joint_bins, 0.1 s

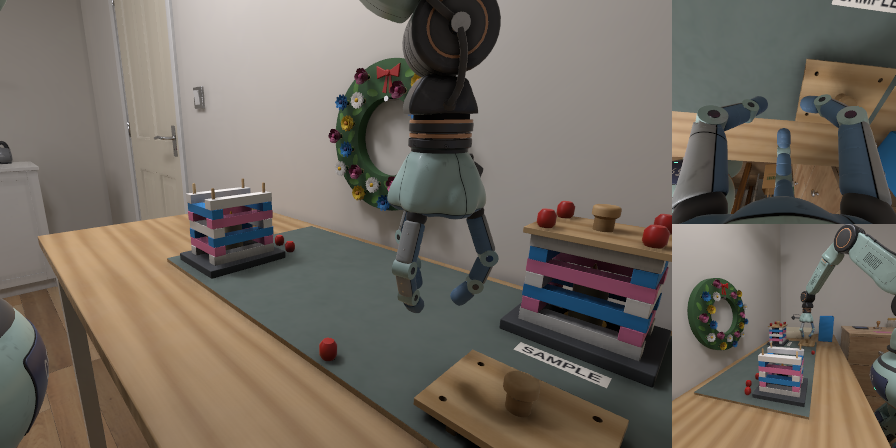R joints 40 30 100 10 42 68, 384 -326 113, 3 0 -100, -41 -91 -2, 44, tips 0 -30 147, 26 15 147, -26 15 146. Torso joints 268. Base. Camera 53 -525 283, 67 70 -25, 73 -69 1

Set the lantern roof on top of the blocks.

134 137 114 126 135 129 79 128 128 128 128 128 128 128 128 128 128 128 128 128
